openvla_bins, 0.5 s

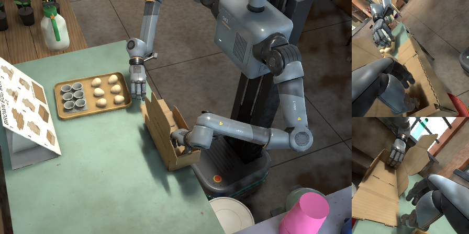R -154 -95 1682, -1 89 45, 9 45 -89, 31, tips 17 23 124, 26 70 125, 6 71 124, -15 70 121. L 20 128 1532, -17 67 72, 51 69 -52, 31, tips 16 -23 123, 26 -70 125, 6 -70 125, -15 -71 121. Base. Camera 2080, 4 -64 -76

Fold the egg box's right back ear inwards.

128 128 129 129 124 128 83 128 128 128 128 128 128 128 128 128 128 128 128 125 146 156 128 128 128 83 128 128 128 128 128 128 128 128 128 128 128 128 128 128 128
